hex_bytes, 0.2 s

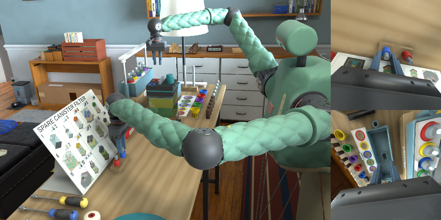R -69 442 1750, 0 100 0, -97 0 24, 22. L -222 656 1146, 0 100 0, -27 0 -96, 26. Base. Camera 717, -2 39 92, 100 5 0

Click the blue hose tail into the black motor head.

800800800800800800CDD8008008007FB808800FF8800800800
